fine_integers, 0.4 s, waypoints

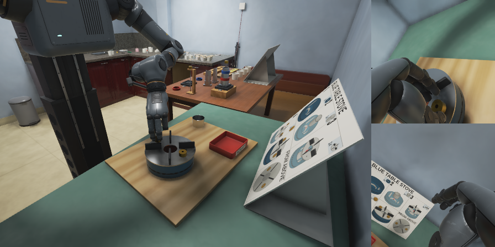R 598 69 558, 0 0 -100, 100 0 0, 96, tips 17 -13 122, 29 106 123, 6 107 125, -18 107 121. L 438 -3 102, 0 2 -100, -69 72 1, 28, tips 17 -25 124, 26 -69 125, 6 -69 125, -13 -40 67. Camera 823 -386 424, -50 73 -47, 83 56 -1
59766,6950,55813,22209,22215,16,9600,1683,-1268,12194,2906,10595,12350,560,10699,12462,-1797,10678,12109,43842,-331,10185,-11691,29076,293,2780,1670,-2502,12367,2556,-6944,12494,560,-6921,12501,-1310,-4021,6652

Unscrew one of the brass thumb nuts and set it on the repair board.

59799,6950,55819,22215,22214,3,9600,1682,-1267,12194,2905,10594,12350,560,10697,12462,-1797,10676,12109,44170,-101,10185,798,31456,212,2857,1673,-2484,12369,2516,-6920,12495,560,-6915,12504,-1326,-4019,6662
